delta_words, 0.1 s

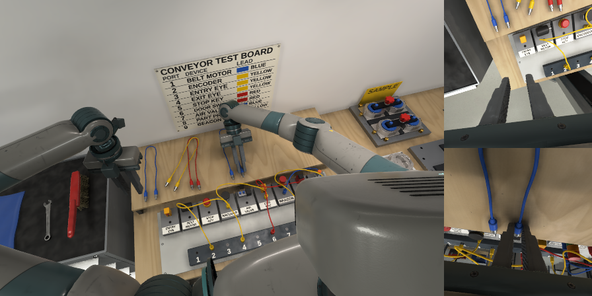R 26 908 479, 16 77 -62, 97 0 24, 13. L -313 652 286, 1 99 -16, 100 0 6, 30. Base. Camera 1861, -5 84 54, 100 6 0

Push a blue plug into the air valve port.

R up 3 tipaway 1 close 13 B500500500
